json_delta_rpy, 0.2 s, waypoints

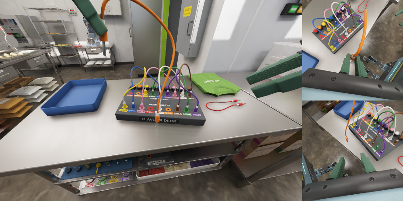R 392 -208 1190, 33 61 -72, 88 -48 0, 46. L 459 103 1278, 22 -39 -90, -88 -47 -1, 14. Base. Head 0 37. Camera 215 0 1282, 80 0 -60, 0 -100 0

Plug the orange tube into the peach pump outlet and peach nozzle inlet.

{"right": {"position": {"x": 0.0, "y": 0.1, "z": 0.0}}, "left": {"position": {"x": -0.1, "y": 0.3, "z": 0.1}, "rotation": {"roll": -0.1, "pitch": 0.0, "yaw": 0.0}, "grip": 0.00}, "head": {"pan": -0.2, "tilt": 0.0}}
